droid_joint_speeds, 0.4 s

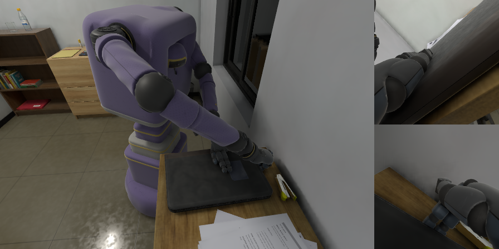R joints 92 37 -129 76 -146 9 -104, 622 -240 18, 10 11 -99, 91 39 14, 0, tips 44 84 67, 26 40 107, 7 41 107. L joints 50 -17 -85 44 -4 -14 53, 471 -252 -25, 24 -37 -90, -52 74 -44, 25, tips 46 -90 63, 26 -130 85, 7 -130 85. Torso joints 310. Camera 551 -752 569, -31 73 -61, 93 38 -3

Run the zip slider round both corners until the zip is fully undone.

[0.00, -0.07, 0.10, 0.33, -0.02, 0.43, 0.05, 1.00, 0.000, 0.000, 0.000, 0.000, 0.000, 0.000, 0.000, 0.000, 0.000, 0.00, 0.00, 0.00, 0.00, 0.00, 0.00, 0.00, 0.88, 0.000, 0.000, 0.000, 0.000, -0.003, -0.002, 0.000, 0.000, -0.002, 0.000]
